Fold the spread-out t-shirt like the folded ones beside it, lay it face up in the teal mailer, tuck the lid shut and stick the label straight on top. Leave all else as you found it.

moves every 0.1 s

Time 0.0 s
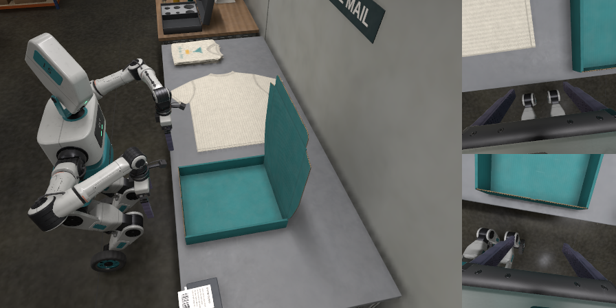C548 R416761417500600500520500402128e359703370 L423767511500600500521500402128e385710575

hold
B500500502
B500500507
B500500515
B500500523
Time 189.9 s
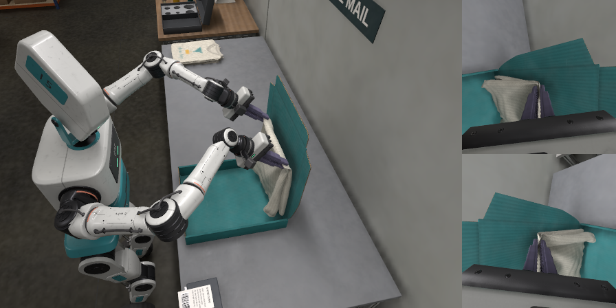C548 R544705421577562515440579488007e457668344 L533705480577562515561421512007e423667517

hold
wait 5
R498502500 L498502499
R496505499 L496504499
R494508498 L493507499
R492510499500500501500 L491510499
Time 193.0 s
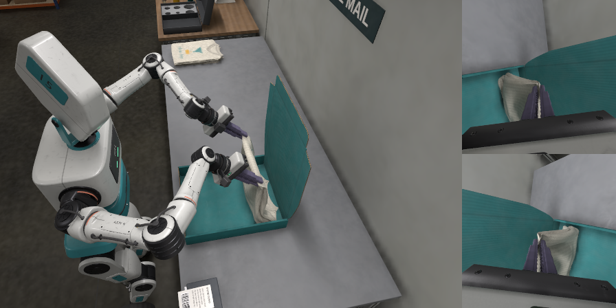C548 R524726417573567514434574487007e456672335 L512726476573567515566426513007e419675527

R497501499 L497501499
R493503498 L493503498e499507504
R489505497500500501500 L488506498500500501500e499514507
R485507497500500502500 L485508498500500502500e499516507
R482510497499500502500 L483510497500500502500e499516506
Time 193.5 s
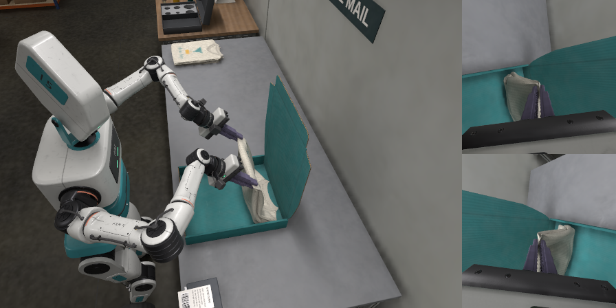C548 R518729416571568514433573487007e455672333 L506729475571569514567427513007e418679529

R481512496499500502500 L481512496500500502500e499518506
R481513496500500503500 L481513496499500502500e498519507
R481514496500500503500 L481514496499500503500e499520505
R481515496499500503500 L482515496500500503500e500520503
R482516496 L483516497500500502500e499520503
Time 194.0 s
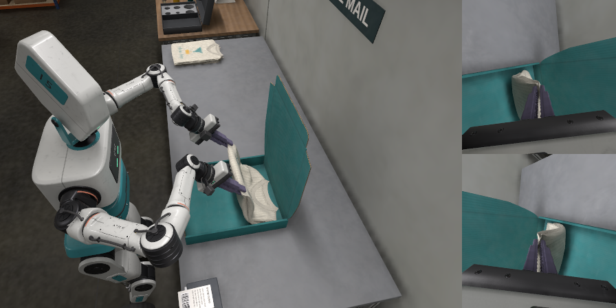C548 R508737414568572514430570486007e455674331 L496737473568572513570430514007e418690532

R483516496499501502500 L483516497500500502500e499518502
R484517497500501503500e501503501 L483516497500500503500e499518502
R484518497500500503500 L484517497e499520500
R484518497499500503500 L484518496500500502500e498523501
R484518496499500503500 L484518496499500503500e497522501
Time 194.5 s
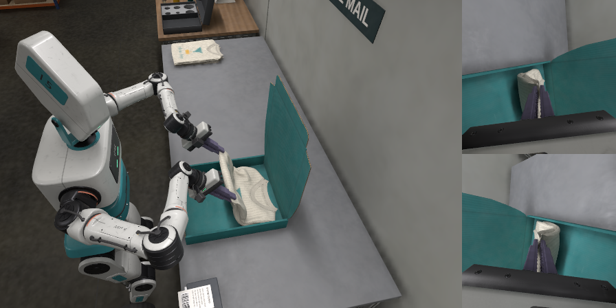C548 R499747412565575513426566486007e455676331 L487746471565575513573433514006e417701533

R484517497 L485518497499500503500e497522499
R484518497500500502500 L485518497500500503500e497521499
R485518497499500503500 L485518497500500503500e496521499
R485519497499500504500 L485519497500500503500e495521500
R485519497499500503500 L485519497499500503500e494520499
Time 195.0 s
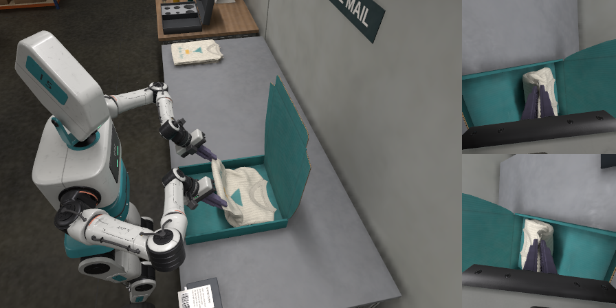C548 R490757410561578512423562485007e456680331 L478757470561578512577438515006e414713532

R485518497500500503500 L485519497499500503500e494519498
R485519497500500503500 L485519497500500503500e494518499
R486519497499500503500 L485519497500500503500e494518498
R485519497499500503500 L485519497500500503500e493517499
R485518497499500503500 L485519497499500503500e492516498
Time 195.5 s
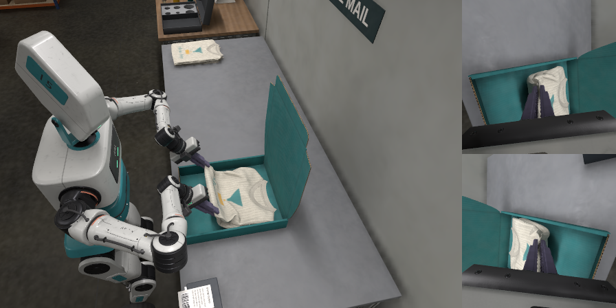C548 R482767408557581511420558484007e458685332 L470767468557582511580442515006e411723532

R485519497499500503500 L485519497499500503500e492516498
R484519497500500503500 L485518497500500503500e493515498
R484518497500500504500 L485518497500500503500e492515498
R485518496499500504500 L484518497499500504500e491514498
R485519497499500504500 L485519497499500504500e490514498
